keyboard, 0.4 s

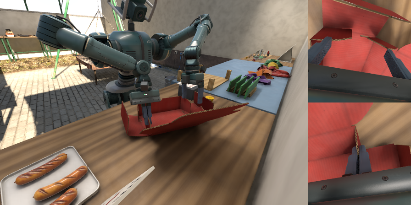R -13 325 456, 16 88 -45, -94 -1 -35, 2. L 192 294 617, 8 97 -21, 38 -23 -89, 109. Base. Camera 398, 2 46 89, 100 -3 0

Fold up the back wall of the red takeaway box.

R> a6 f5 w17 k14 l5 x2
